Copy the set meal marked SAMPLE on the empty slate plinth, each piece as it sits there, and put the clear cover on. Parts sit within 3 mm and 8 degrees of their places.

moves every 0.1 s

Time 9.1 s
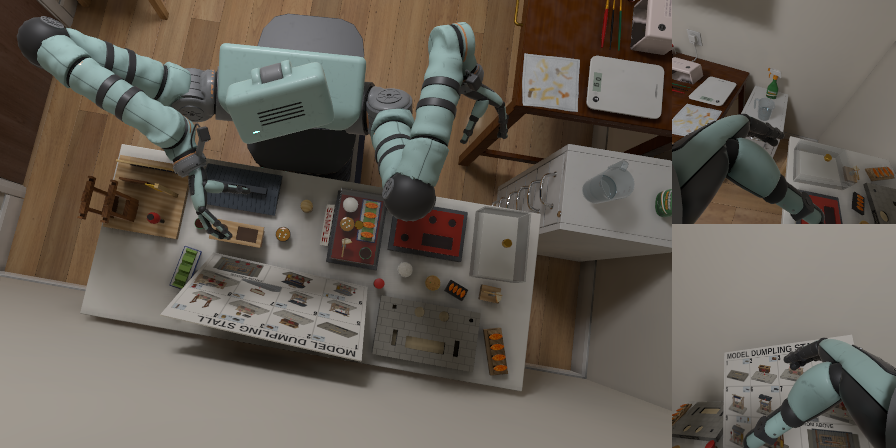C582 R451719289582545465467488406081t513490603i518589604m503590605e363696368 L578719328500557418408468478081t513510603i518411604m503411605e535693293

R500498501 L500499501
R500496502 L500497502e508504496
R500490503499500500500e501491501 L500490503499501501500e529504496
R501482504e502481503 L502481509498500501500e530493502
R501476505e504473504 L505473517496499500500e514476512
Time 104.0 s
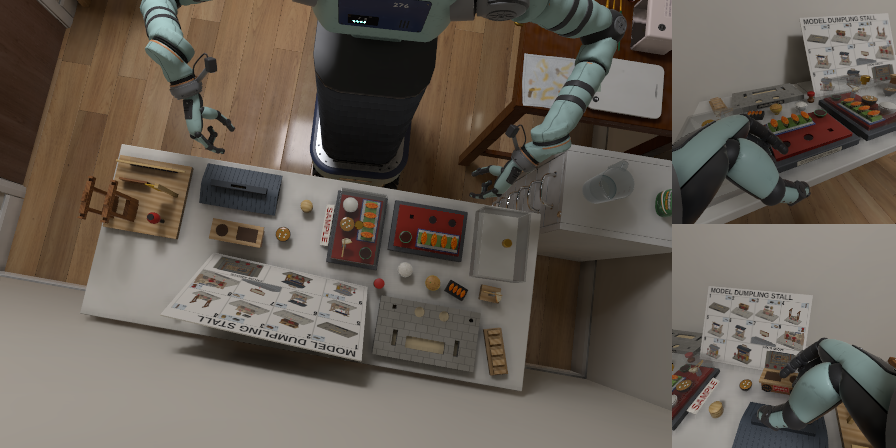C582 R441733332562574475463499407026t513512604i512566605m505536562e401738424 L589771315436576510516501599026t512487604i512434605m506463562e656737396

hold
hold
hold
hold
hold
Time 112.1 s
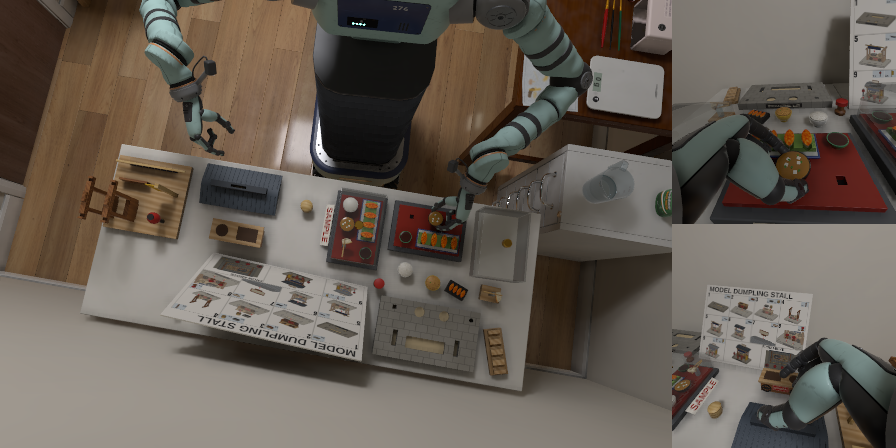C582 R441733331562574475463500407026t513512604i512566605m505536562e401738425 L567780295437576485476500597022t512484604i513438605m506462552e644751375

L501499501t502489498
hold
L500499501
L499500501
L499501501499500500500
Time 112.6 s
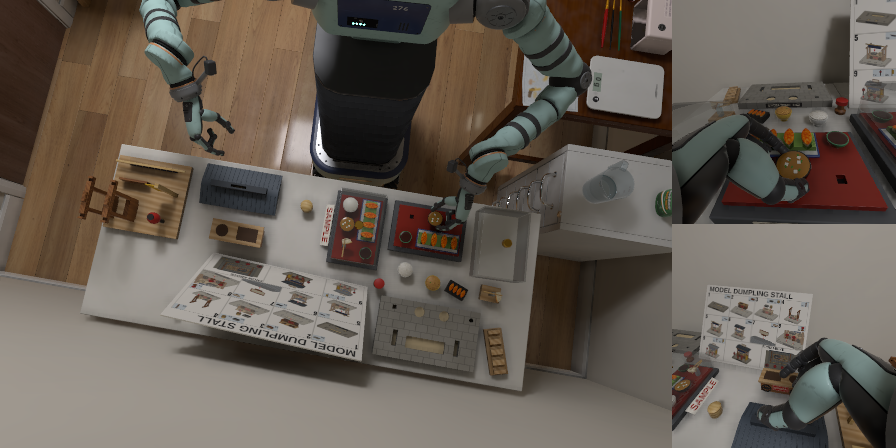C582 R441733331562574475463500407026t513512604i512566605m505536562e401738425 L567781295437576484476500597022t513484604i513438605m506462552e643751375

L500502502
L500503502
L500503501
L500502500
hold
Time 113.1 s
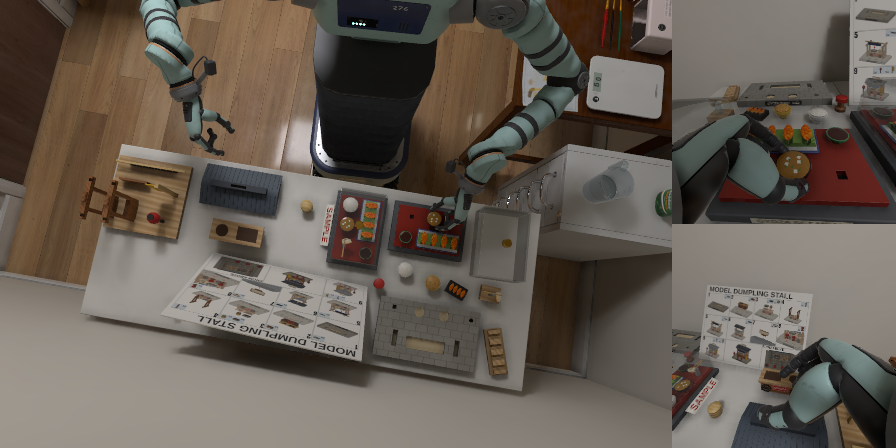C582 R441733331562574475463500407026t513512604i512566605m505536562e401738425 L567783295437576484476501597022t514484604i513438605m506462552e643752376

L501499501
hold
hold
Lt500492499i501508499
Lt500497500i500503500
Lt500501500i500499500
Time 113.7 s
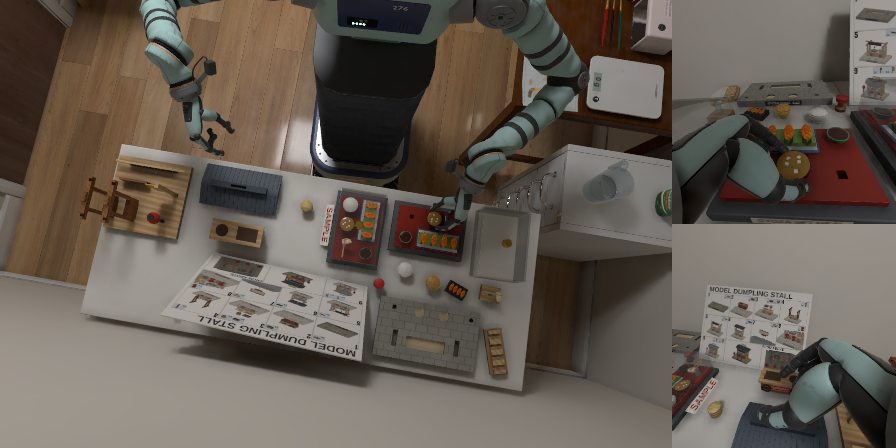C582 R441733331562574475463500407026t513512604i512566605m505536562e401738425 L567783295437576484476501597023t514485604i513437605m506462552e643752376

Lt500501500i500499500
Lt500502500i500498500
Lt500502500i500498500
L500499501t500505500i500495500m500500502
Li500495500m500501505
Lt499503500
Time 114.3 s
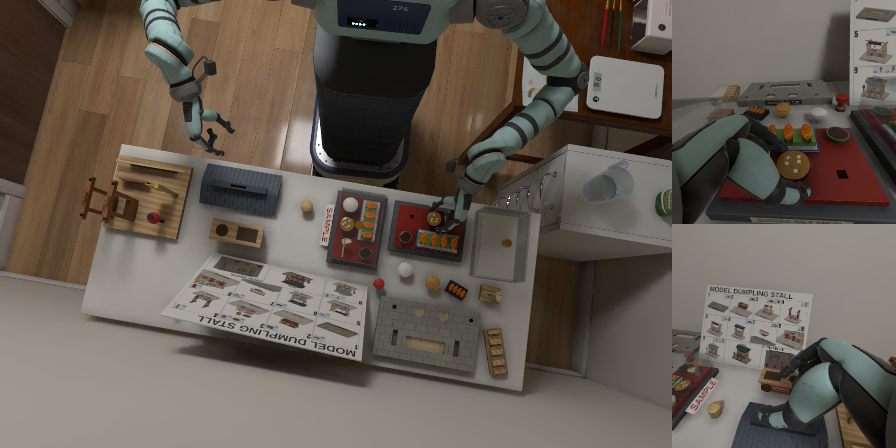C582 R441733331562574475463500407026t513512604i512566605m505536562e401738425 L567783295437576484476501597030t514490604i512432605m506462554e643752376

Lm500500505
L501497501m500500505
L504490501m500500505
L506482499
L499481486
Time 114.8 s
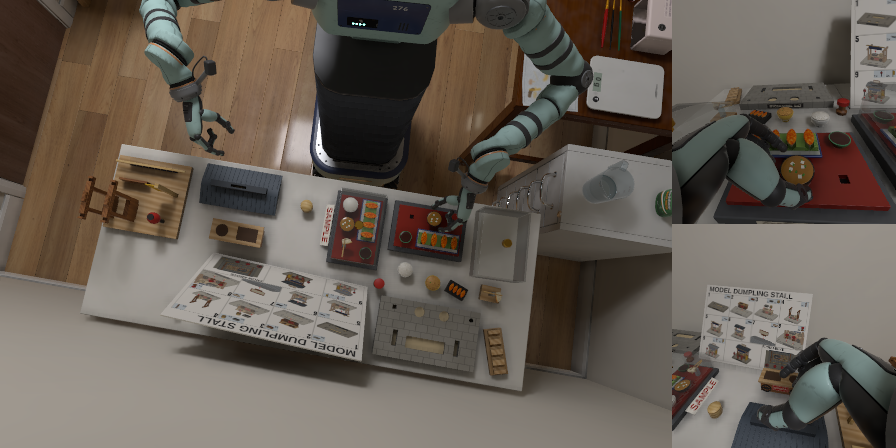C582 R441733331562574475463500407026t513512604i512566605m505536562e401738425 L568779295437576484476501597032t513491604i512431605m506463562e644750376

L491485472500500499500
L483491461501500498500
L478495456
L477498458500500499500
L478500462500500498500
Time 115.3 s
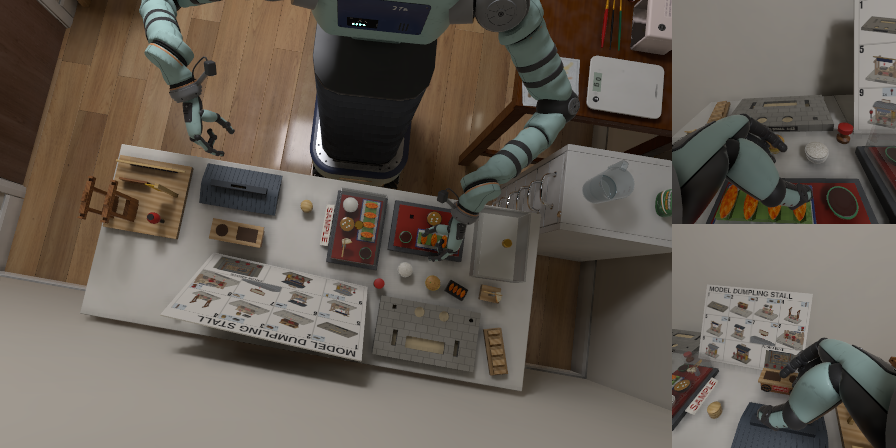C582 R441733331562575475463500407026t513512604i512566605m505536562e401738425 L560776276439578485476500597032t513491604i512431605m506463562e632750356

L482503470
L486506480e481500482
L492504490e489499490
Le496500497
hold
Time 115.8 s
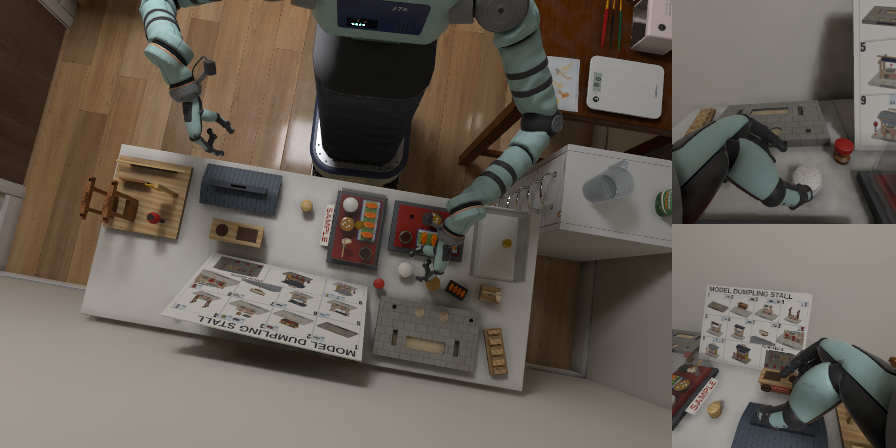C582 R440733331562574475463500407026t513512604i512566605m505536562e401738425 L552778264440579485476500597032t513491604i512431605m506463562e624750348

hold
L498507499t500503500i500497500
L494515497
L492518497500500499500t500502500
L492517498
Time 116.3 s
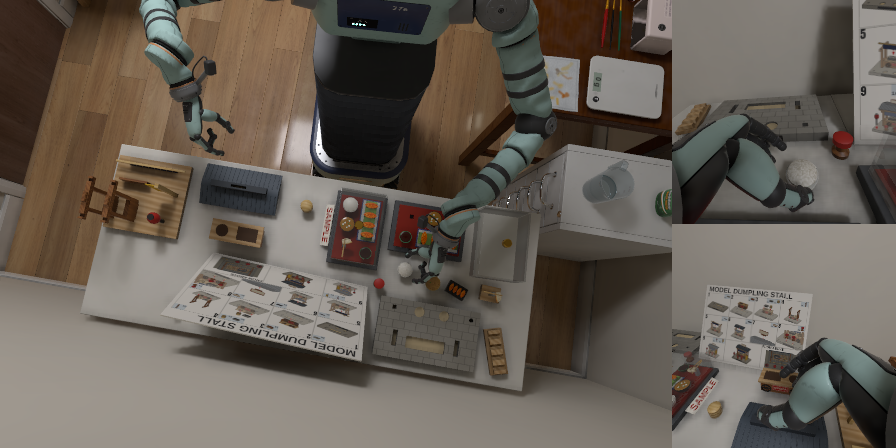C582 R441733331562574475463500407026t513512604i512566605m505536562e401738425 L550784263440579485476500597035t513493604i512428605m506463562e620752348

L494513499
L497509500
L499504501
hold
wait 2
Lt500495500i500505500
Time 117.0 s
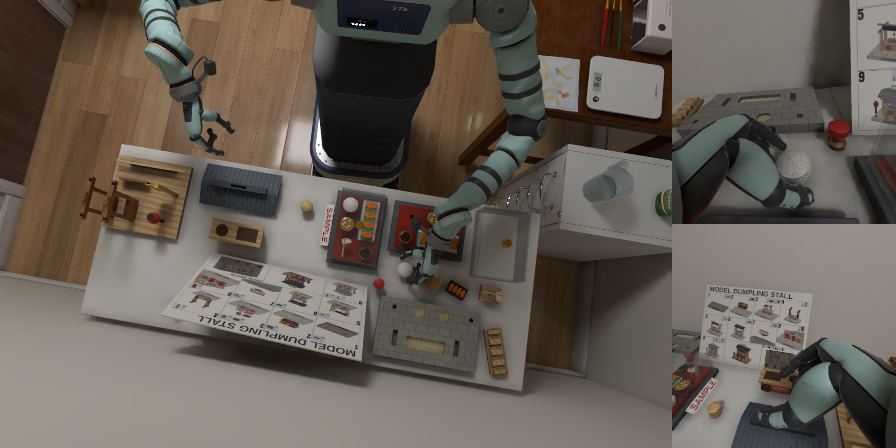C582 R441733331562574475463500407026t513512604i512566605m505536562e401738425 L548789262441579485476500597035t513493604i512428605m506463562e618754348

hold
Lt500495500
Lt500496500i500505500
Lt500496500i500505500
Lt500496500i500505500
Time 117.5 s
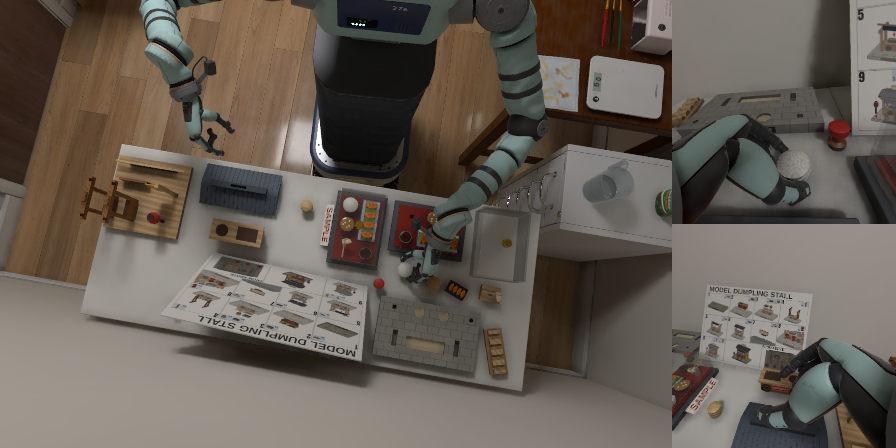C582 R441733331562574475463500407026t513512604i512566605m505536562e401738425 L548789262441579485476500597025t513486604i512436605m506463562e618754348

Lt500496500i500505500
Lt500501500i500501500
Lt500497499i501505499
Lt500492499i501509499m500500497
L500495501t500490498i501510498
L501487501t501489498i501510498
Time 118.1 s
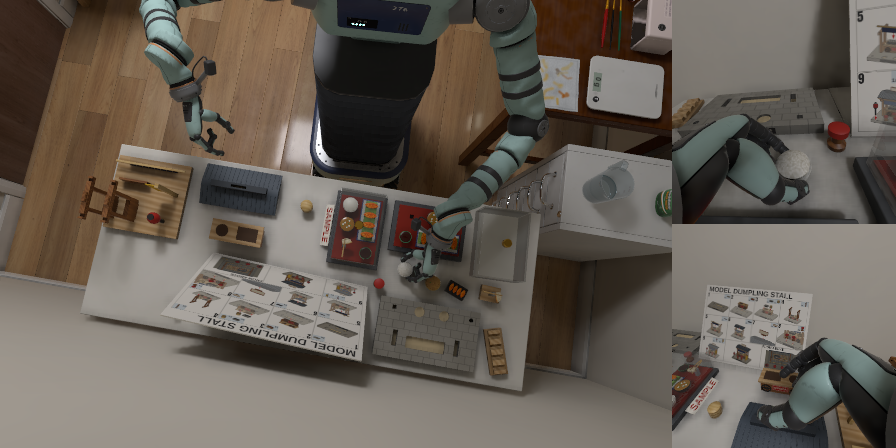C582 R441733331562574475463500407026t513512604i512566605m505536562e401738425 L548787262441579485476500597022t512485604i513439605m506463560e618754348

L503478503t501488498i501510498m500500497
L507471508
L515470515i501511498m500500497
L525473524m500500497
L533480532
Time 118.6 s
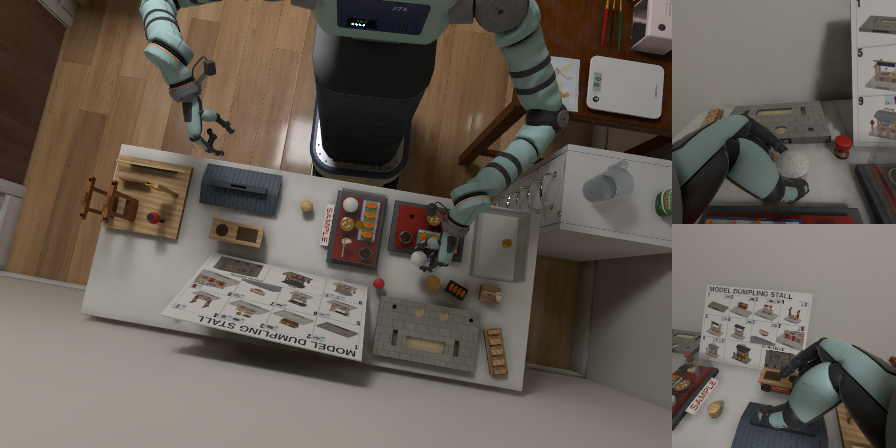C582 R440733331562574475463500407026t513512604i512566605m505536562e401738425 L556773270441579485476501597021t513485604i512439605m506463556e627750351

L537489536m500500498
L538496537e539485535
L537502536m500499498e537483537
L533507533
L527512527
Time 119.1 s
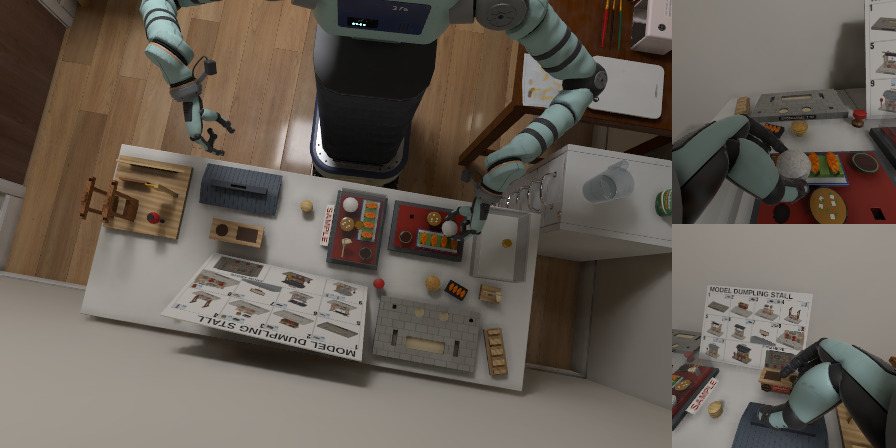C582 R441733331562574475463500407026t513512604i512566605m505536562e401738425 L576774289441579485476501597022t513485604i512439605m506462553e647743370

L520515519
L511517511
L504513505
L501505502
hold
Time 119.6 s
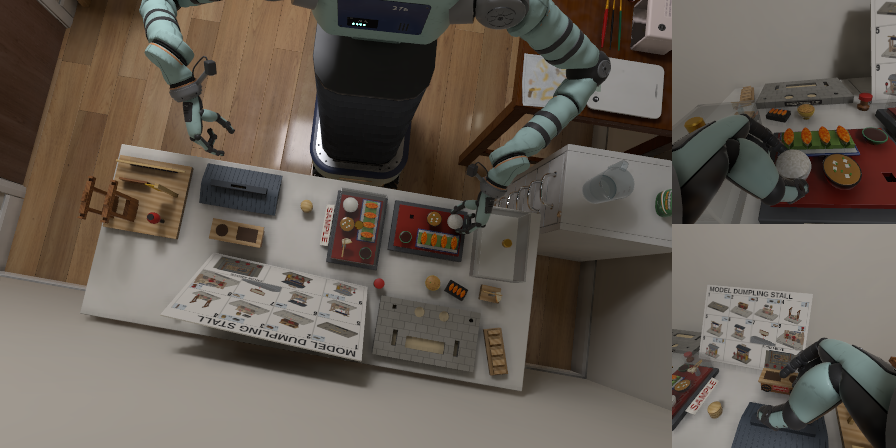C582 R441733331562575475463500407026t513512604i512566605m505536562e401738425 L580781293441579485476500597022t513485604i512439605m506462553e650743377

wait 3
L500498501
hold
hold
L499500501
L499501501499500501500
L500502500
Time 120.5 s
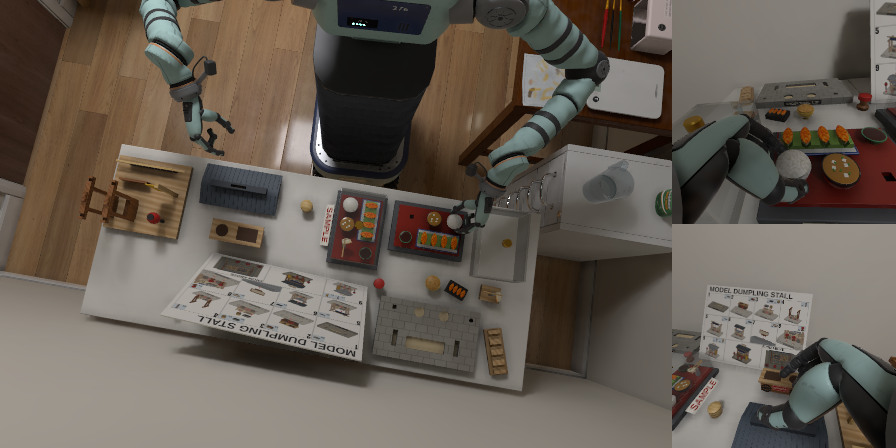C582 R441733331562574475463500407026t513512604i512566605m505536562e401738425 L579781293440579485476501597022t513485604i512439605m506462553e650744378

L501502500
L500502501
L500503501
hold
hold
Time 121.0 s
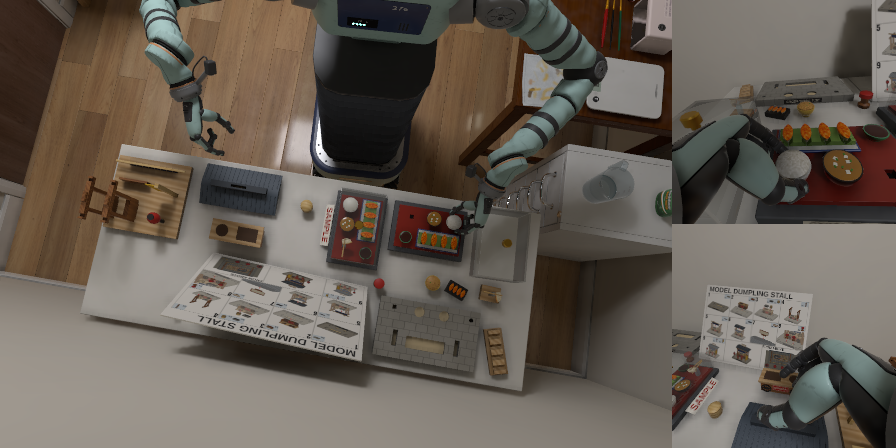C582 R441733331562574475463500407026t513512604i512566605m505536562e401738425 L579783292440578485476501597022t513485604i512439605m506462553e649745378

hold
Lt501494499i501506499
Lt500501500i500501500
Li500499500
Lt500501500i500498500
Lt500502500i500498500
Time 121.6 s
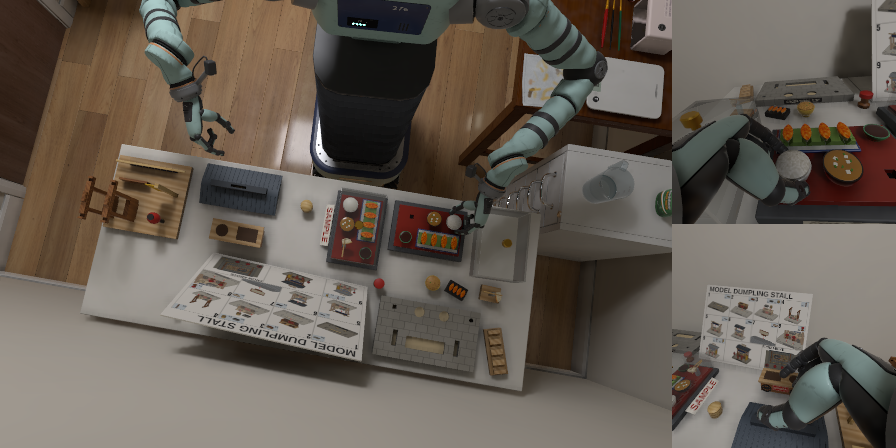C582 R441733331562574475463500407026t513512604i512566605m505536562e401738425 L579783292440578485476501597025t513487604i512437605m506462553e649745378

Lt500503500i500497500
Lt500506500i500494500m500501503
Lt500504500m500500505
Lt500502500m500500505
Lm500500505
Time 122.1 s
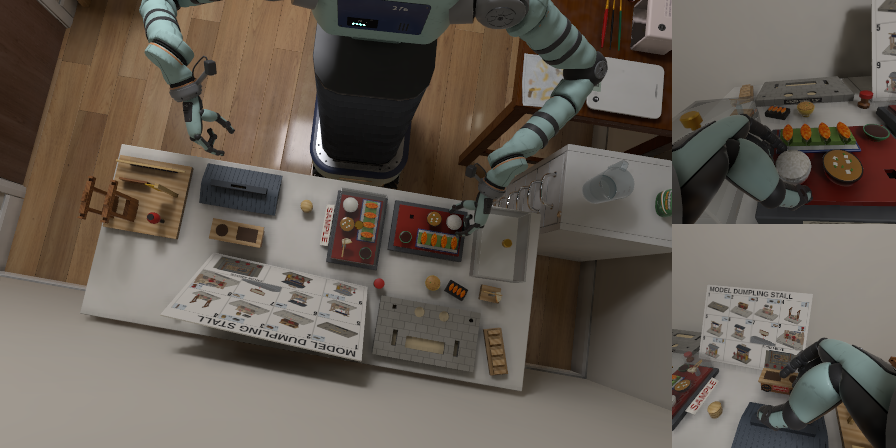C582 R441733331562574475463500407026t513512604i512566605m505536562e401738425 L579783292440578485476501597032t512491604i512431605m506462558e649745378

L502494502m500501504
L505486503500500499500m500501504
L510478499500502497500
L515472491501505493500
L517474481502508490500
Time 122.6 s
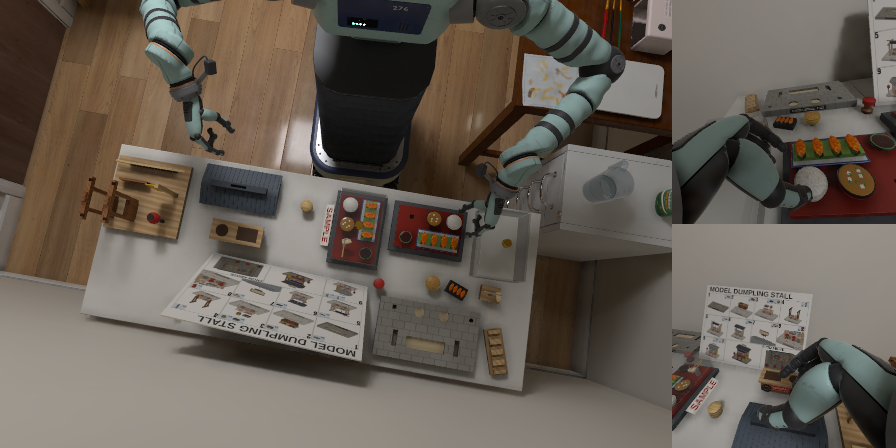C582 R441733331562574475463500407026t513512604i512566605m505536562e401738425 L585774290446583488481502598032t512491604i512431605m506463562e653735375

L518480471502509487500
L517486466502510486500
L514491466502510486500
L512494467502509486500
L511496467502510485500
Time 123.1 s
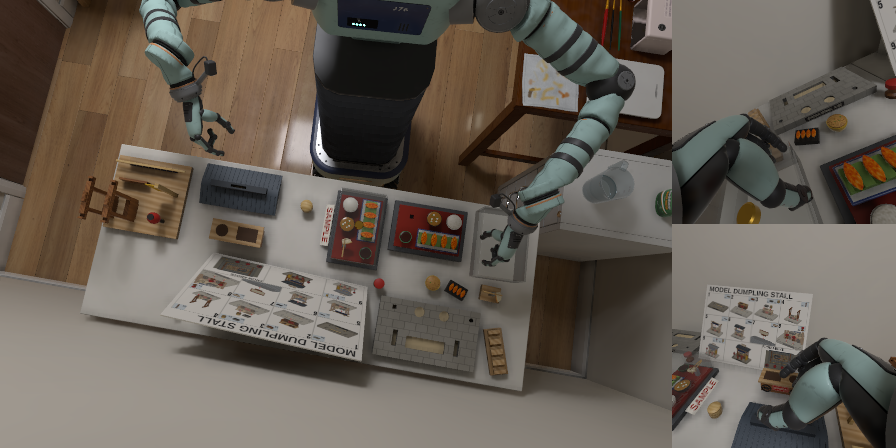C582 R441733331562575475463500407026t513512604i512566605m505536562e401738425 L593769271468595501500500600032t512491604i512431605m506463562e650724358

L511497466502510485500
L511497465501510486500
L511499464501509486500
L512500463501509486500
L511503467501508488500
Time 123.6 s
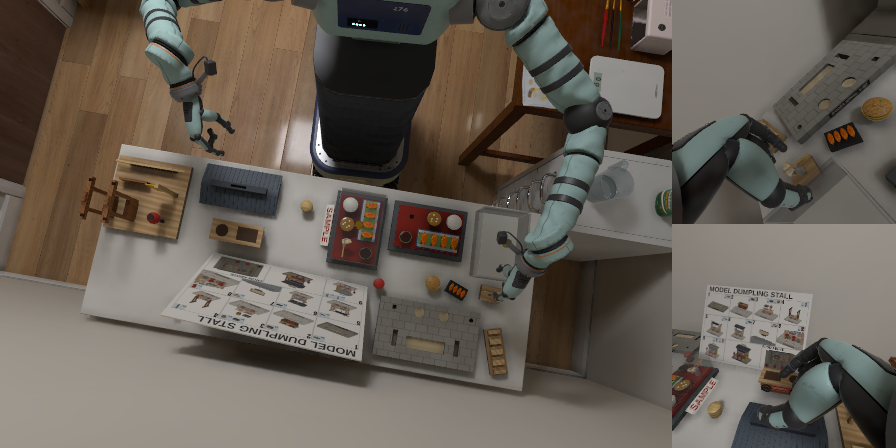C582 R441733331562575475463500407026t513512604i512566605m505536562e401738425 L600769253492599508517494598032t512491604i512431605m506463562e636723341

L508507475500505491500
L506507485499503493500
hold
L501500500
hold
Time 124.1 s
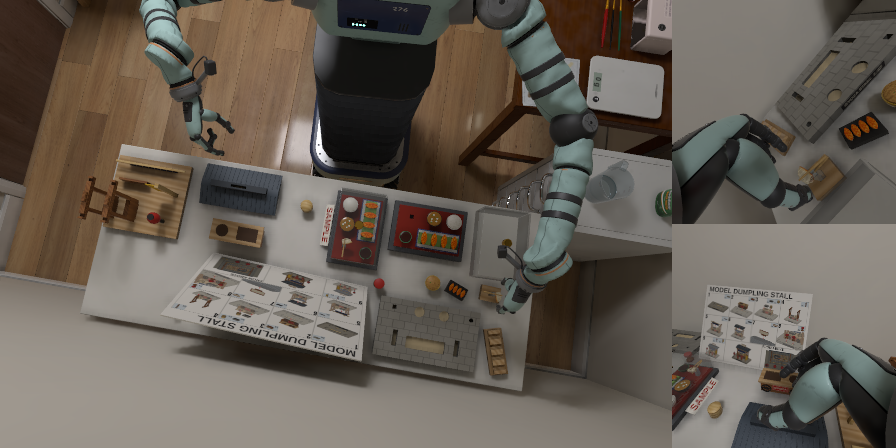C582 R441733331562575475463500407026t513512604i512566605m505536562e401738425 L602772246502600508522492597032t512491604i512431605m506463562e628724335

L500499501500500500500
hold
hold
L500500501t500494500i500506500
L500502501t500488500i500511500
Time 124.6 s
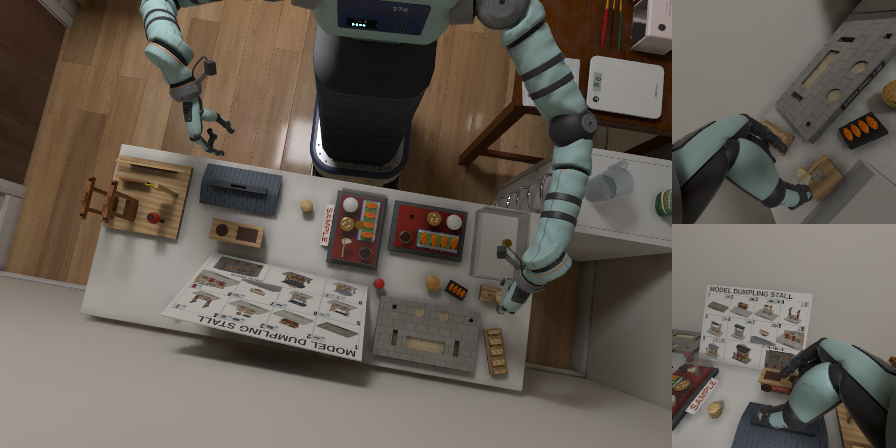C582 R441733331562574475463500407026t513512604i512566605m505536562e401738425 L602772245502600508522491597031t512490604i512432605m506463562e628724335

L501504501t501496500i501503500
L501504501t501492499i501507499m500500498
L500505501t500499500i500504500m499500500
L499506501t500497500
L500507501t500498500m500500501
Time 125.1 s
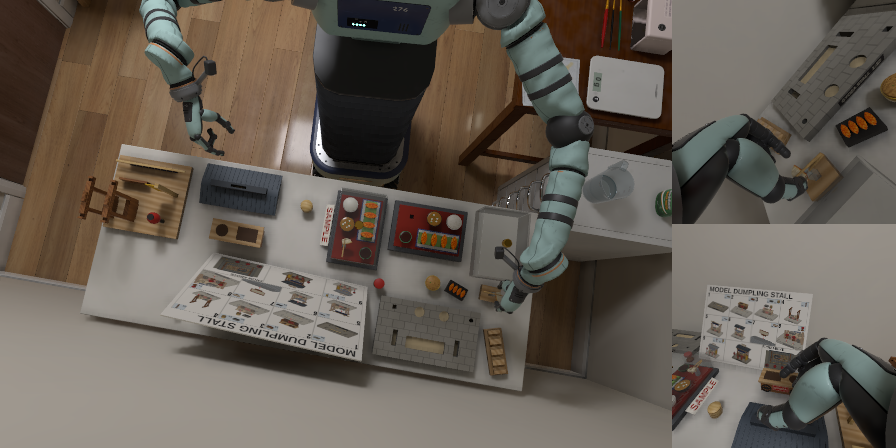C582 R441733331562574475463500407026t513512604i512566605m505536562e401738425 L602776245502600508522491597017t513482604i513441605m505464562e627726335

L500508500t500499500i500502499
L500509501t500495500i501507499m500500499
L500509502t500501501i500501500m500500501
L500509502t500498500i500503500m499500500
L500509501t499500500i500497500m500500501
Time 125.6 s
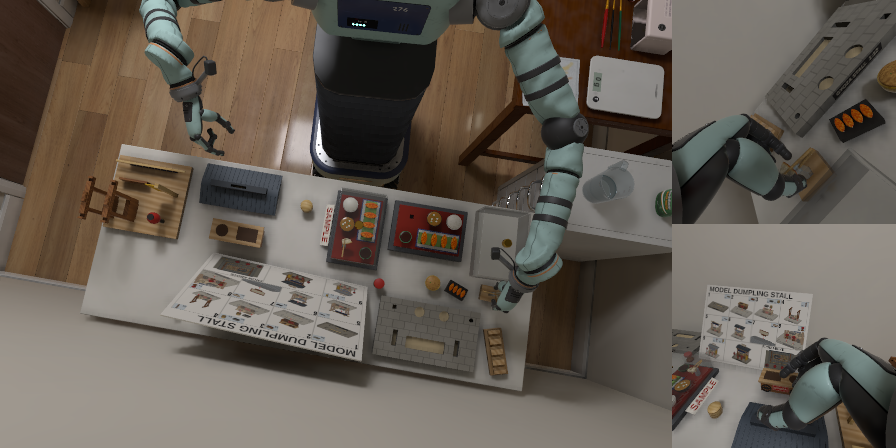C582 R441733331562574475463500407026t513512604i512566605m505536562e401738425 L602781245502600508522491597013t513480605i513445605m505464562e625728335

L501508501t500499500i500498500
L501507502
L500505502
L500503501
L500501501
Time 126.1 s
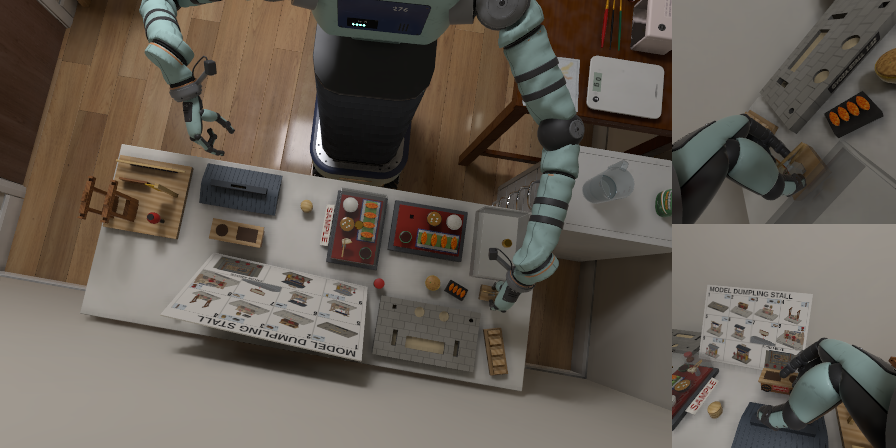C582 R441733331562574475463500407026t513512604i512566605m505536562e401738425 L602786245502600508522491597013t513479604i513443605m505464563e624730335

hold
hold
Lt500497500i500501500
Lt500495500i500504500
Lt500495500
Lt500496500i500504500
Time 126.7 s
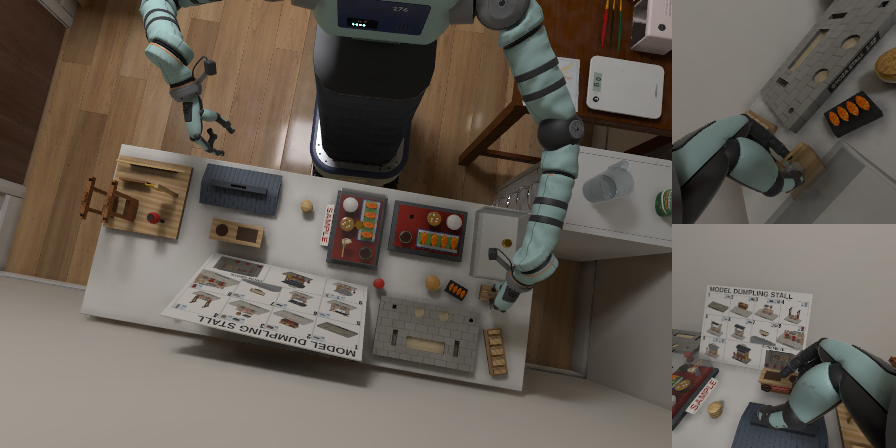C582 R441733331562574475463500407026t513512604i512566605m505536562e401738425 L602786245502600508522491597007t513474604i513446605m505464563e624730335

Lt500496500i500504500
Lt500496500i500504500
Lt500496500i500504500
Lt499495500i500504500
Lt500499500i500502500
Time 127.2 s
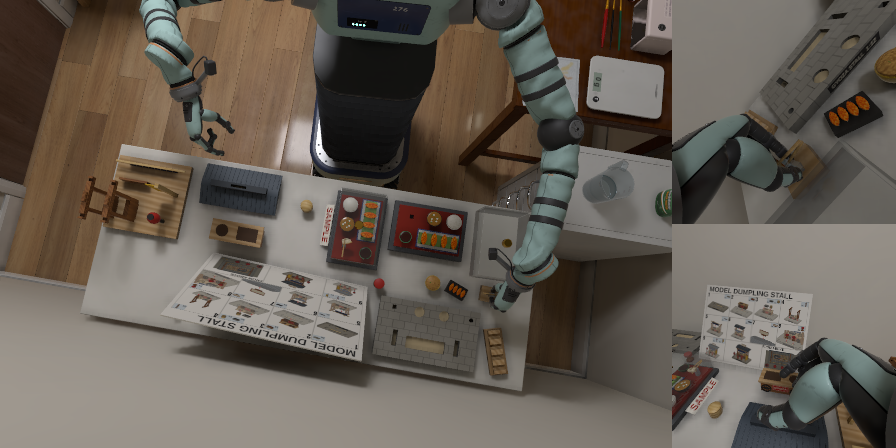C582 R441733331562574475463500407026t513512604i512566605m505536562e401738425 L602786245502600508522491597001t513470605i513450606m505464563e624730335

Lt500496498i500504498m500500499
Lt501493497i501506497m500500497
L501494501i501506498
L500488501t501492498m500500497
L499481502m500500497
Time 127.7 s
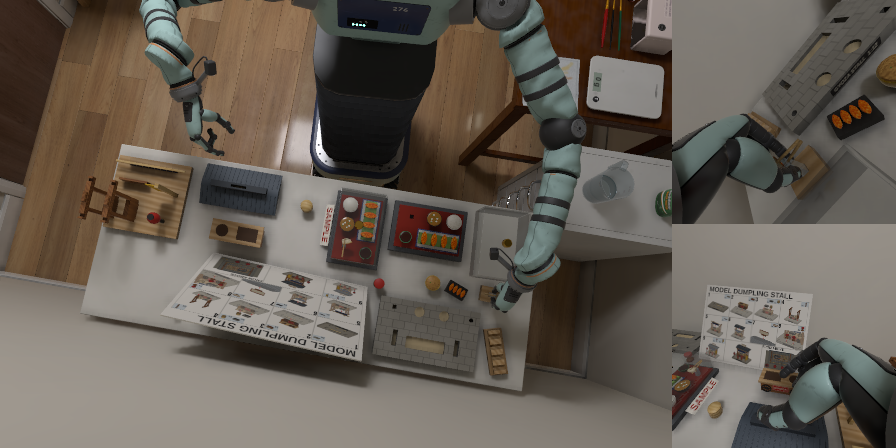C582 R441733331562574475463500407026t513512604i512566605m505536562e401738425 L602783245502600508522491597000t513469604i513451605m505463559e625729335

L497476503t501494498i501507498
L491473505500499500500m500500497
L483471508
L473471512
L466474518500499500500m500500498
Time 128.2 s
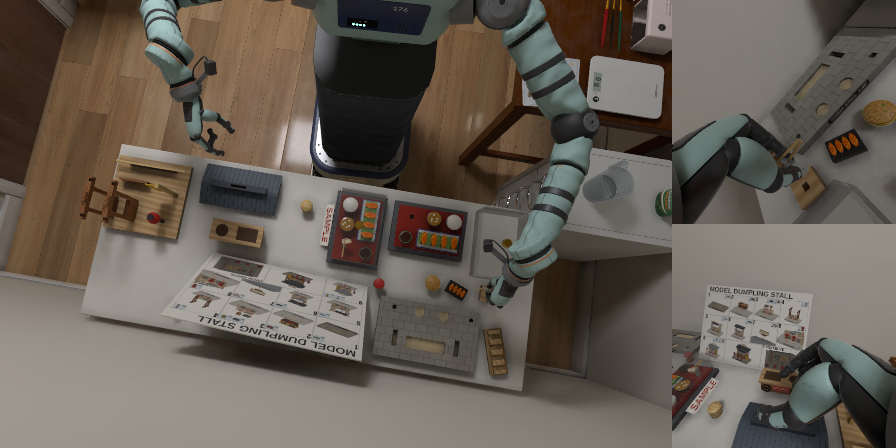C582 R441733331562574475463500407026t513512604i512566605m505536562e401738425 L593768250502600508521492597000t513470604i513451605m505463556e629724336

L464482527500499499500
L465489534
L468496540501499500500
L470501543501499500500
L470503543500499500500
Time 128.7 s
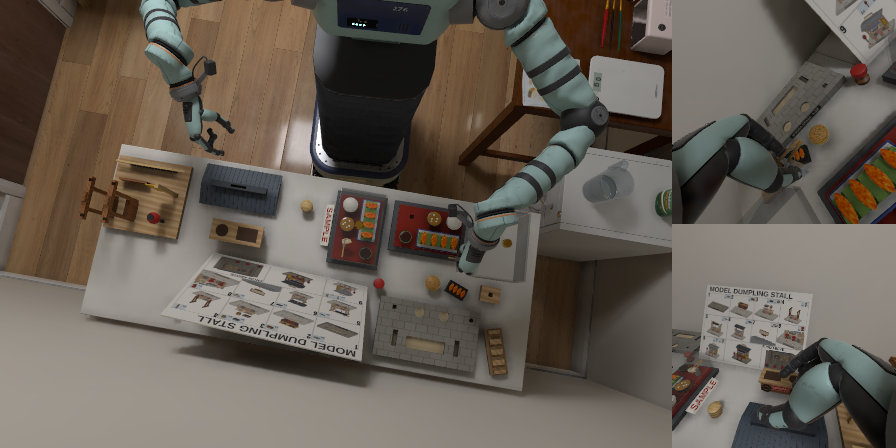C582 R441733331562574475463500407026t513512604i512566605m505536562e401738425 L576765267504600507519493598000t513470604i513451605m505463555e633723339

L469506542501499500500
L468508540501499499500
L468509538501499499500
L470510534
L474512529
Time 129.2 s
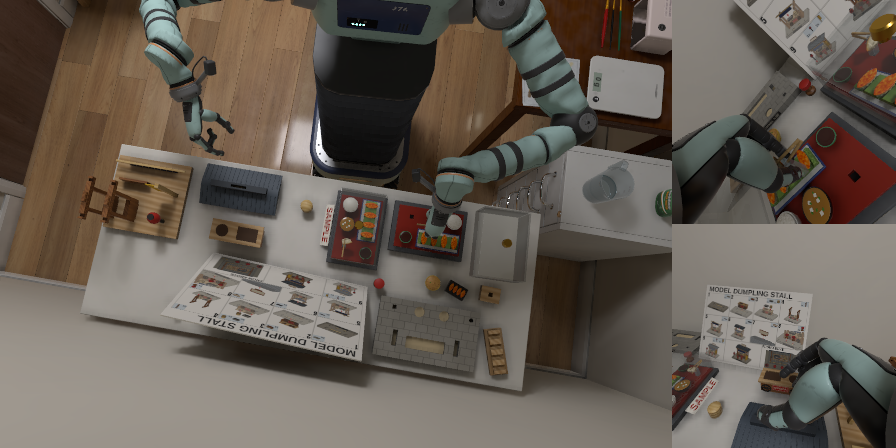C582 R440733331562574475463500407026t513512604i512566605m505536562e401738425 L558771290505600507517492598000t513470604i513451605m505463555e630727338

L480514523500499500500
L485515518
L491514512501500500500
L497512506
L500507502
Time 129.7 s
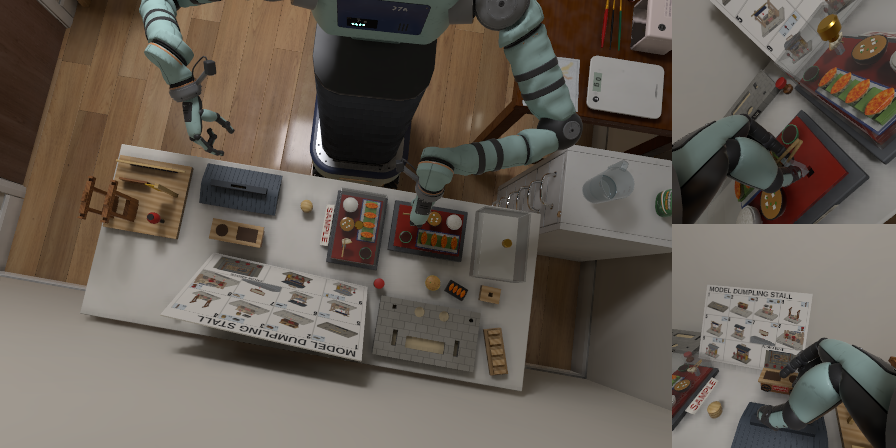C582 R440733331562574475463500407026t513512604i512566605m505536562e401738425 L552779296505600508516492598000t513470604i513451605m505463555e626733337

hold
hold
hold
L501499502497501501500
L501500503494502501500
L501501503494502502500
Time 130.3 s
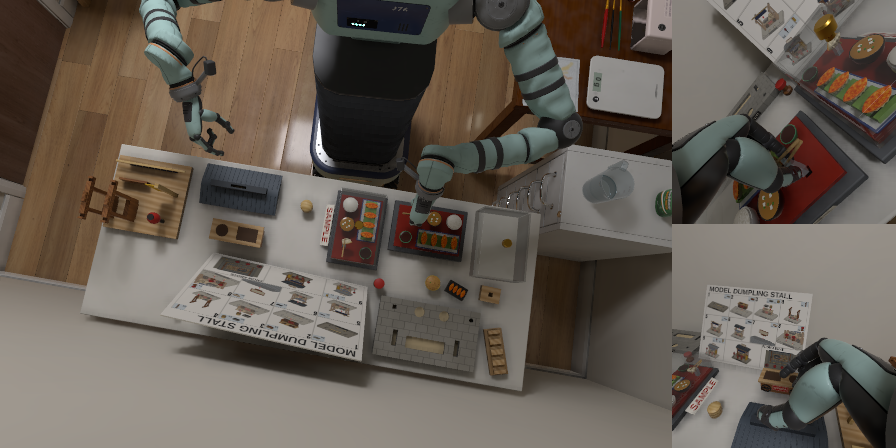C582 R440733331562574475463500407026t513512604i512566605m505536562e401738425 L552779297504600503518496598000t513470604i513451605m505463555e627735339

L501501503494502502500
L501502502
L500502501
L500503501
L501503501
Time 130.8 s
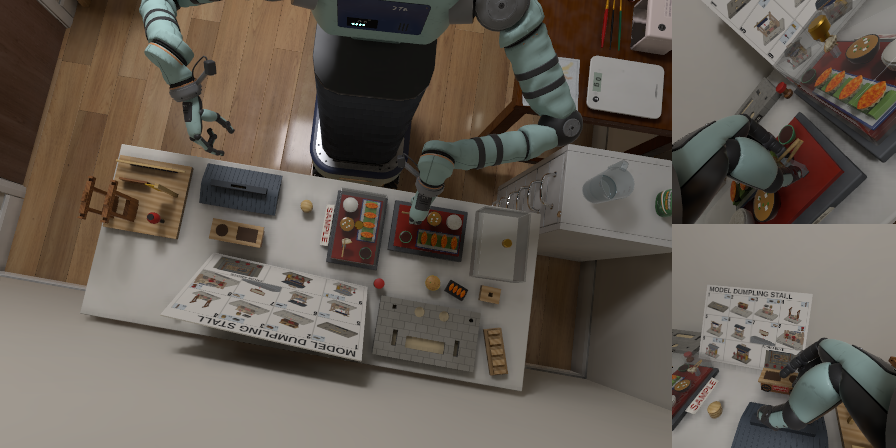C582 R440733331562574475463500407026t513512604i512566605m505536562e401738425 L552781297502600498519501598000t513470604i513451605m505463555e628737341

L501503501
L501502501
L501501501e500497499
hold
hold
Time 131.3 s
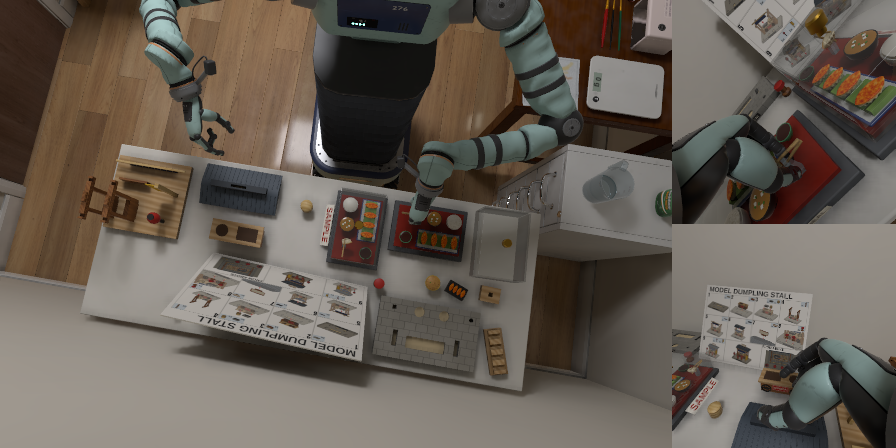C582 R441733331562574475463500407026t513512604i512566605m505536562e401738425 L552782297502600498519501598000t513469604i513451605m505463555e628736341

hold
Lt501495499i501505498
Lt500498500i500502500
Lt500501500i500499500
Lt500501500i500499500
Lt500502500i500498500
Lt500503500i500497500
Lt500506500i499494500m500500501
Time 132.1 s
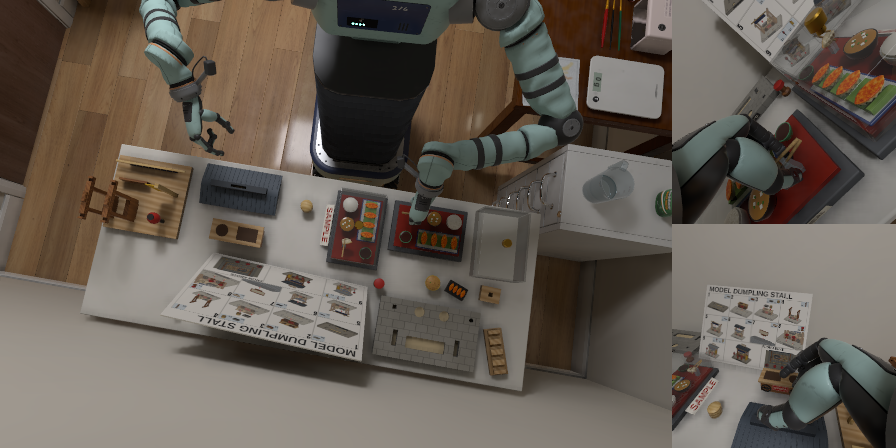C582 R440733331562574475463500407026t513512604i512566605m505536562e401738425 L552783297502600498519501598004t513473604i513448605m505463555e628736341

Lt500510500i499490500m500500504
hold
Lt500506500i500495500
Lm500500502
Lm500500502
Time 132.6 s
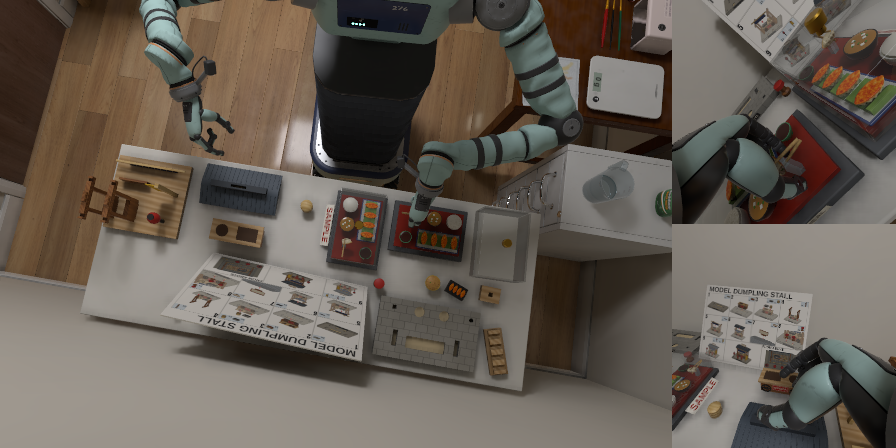C582 R440733331562574475463500407026t513512604i512566605m505536562e401738425 L552783297502600498519501598018t513482604i513439605m505463558e628736341

L500497501m500500502
L499489501m500500503
L498479501
L503469499501501503500m500500502
L513465496502503506500
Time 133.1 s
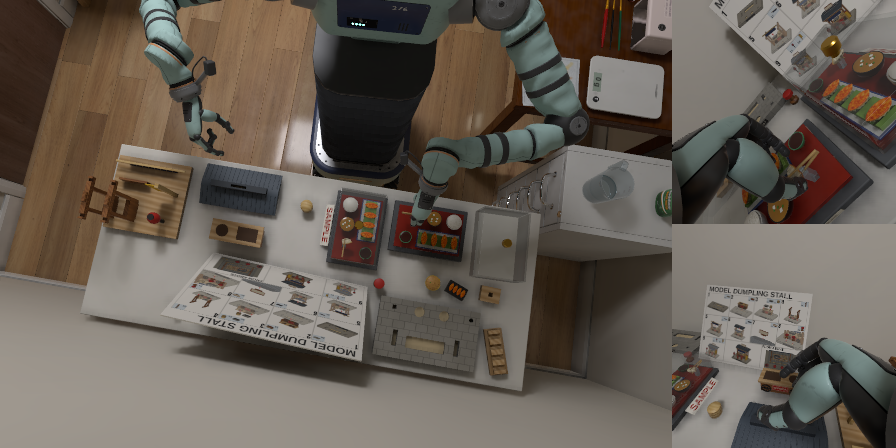C582 R440733331562574475463500407026t513512604i512566605m505536562e401738425 L552773297499600499520501598018t513482604i513439605m505464562e629732340

L529471490503504509500
L544478486505505512500
L552485484505506514500
L553490483505506515500
L553492483505506515500
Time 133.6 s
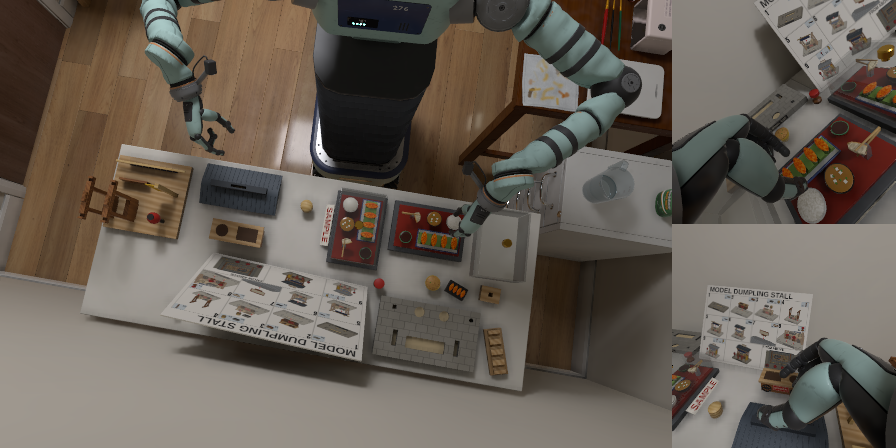C582 R441733331562574475463500407026t513512604i512566605m505536562e401738425 L576764289476597510531498595018t513482604i513439605m505464562e648718354

L552492482505506515500
L552492481505506515500
L552492482505506514500
L549494485504506513500
L544496487503505511500
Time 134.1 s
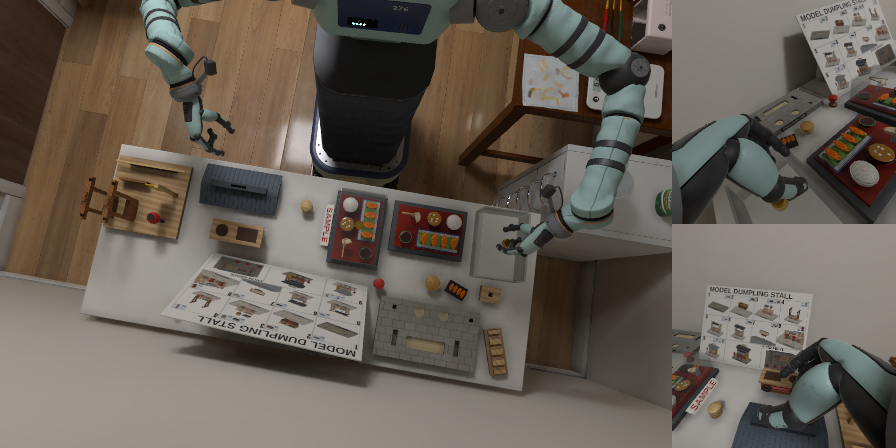C582 R441733331562574475463500407026t513512604i512566605m505536562e401738425 L601760279455587521541499591018t513482604i513439605m505463562e653717361

L535500489502503508500
L524504493502502505500
L511503497501502502500
L502500500
hold
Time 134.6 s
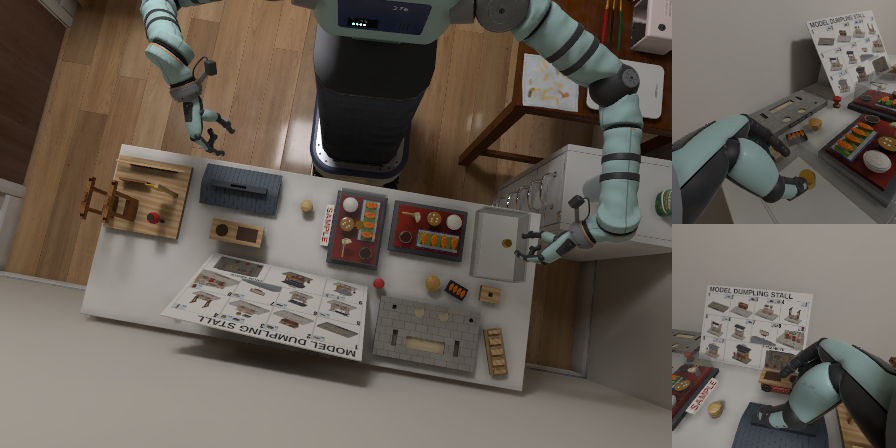C582 R441733331562575475463500407026t513512604i512566605m505536562e401738425 L613761276448582525544500590018t513482604i513439605m505463562e650721357

hold
hold
hold
L498502500500507500500t500504500i500496500
L495506499500514500500
L494507499500516500500
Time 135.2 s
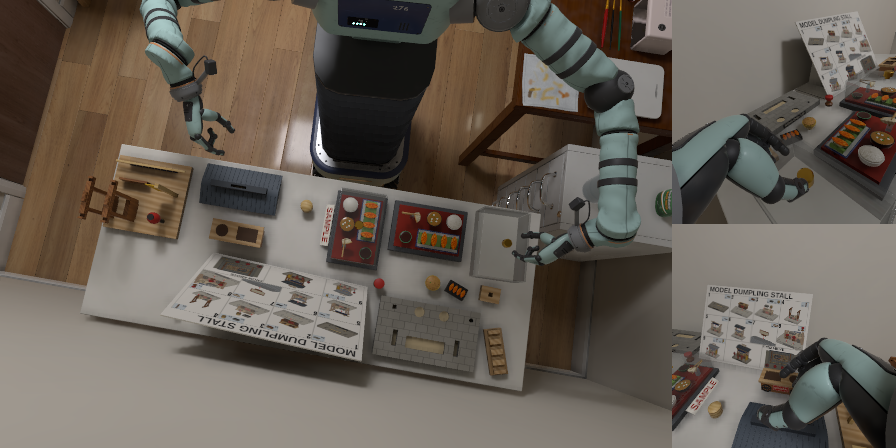C582 R441733331562575475463500407026t513512604i512566605m505536562e401738425 L612763275451582530554501584022t513485604i513436605m505463562e646723353

L495507500501517500500t500502500
L495506500500517500500
L495506501500516500500e475508476
L495508503500512499500e478510482
L495511504500508499500e484510490
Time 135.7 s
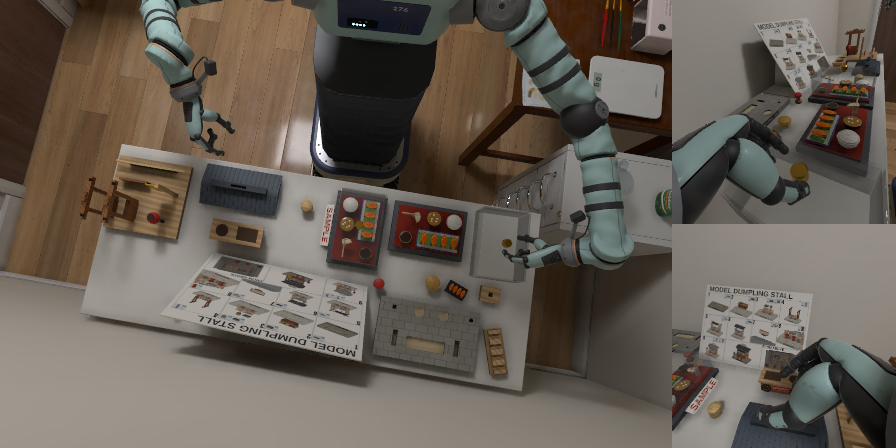C582 R441733331562575475463500407026t513512604i512566605m505536562e401738425 L610768276462582543576500566025t513486604i513435605m505463562e635727342

L496510504
L497508504
L498503503
L500500502500500500500
L500499501
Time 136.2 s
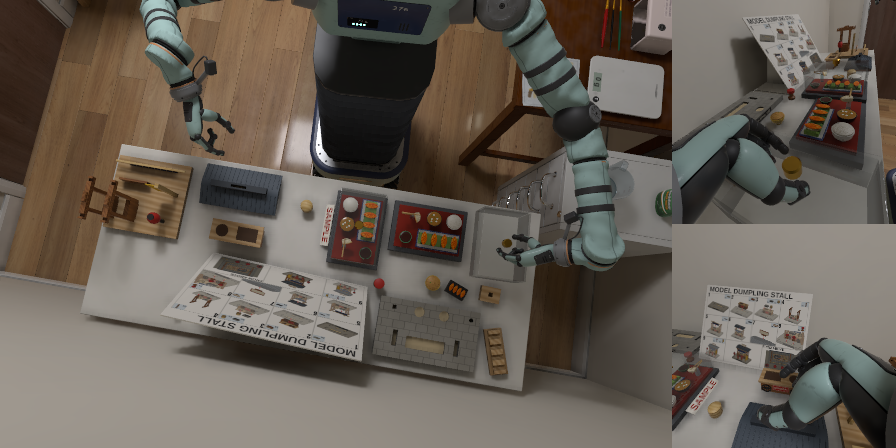C582 R441733331562575475463500407026t513512604i512566605m505536562e401738425 L608772277464582545578500563025t513486604i513435605m505463562e633730342

hold
Lt500497500i500503500
Lt500495500i500505500
Lt500495500i500505500
Lt500495500i500505500
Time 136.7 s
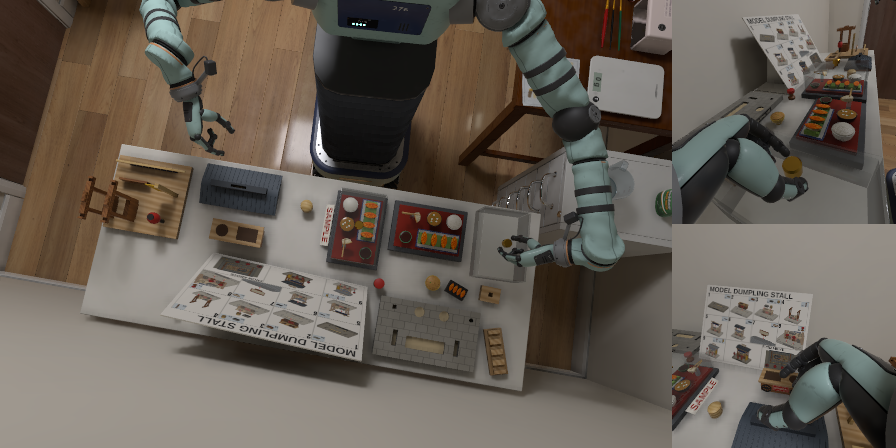C582 R441733331562575475463500407026t513512604i512566605m505536562e401738425 L608772277464582545578500563018t513482604i513440605m505463562e633730341

Lt500496500i500505500
Lt500496500i500505500
Lt500496500i500505500
Lt500496500i500506500
Lt500501500i500506500
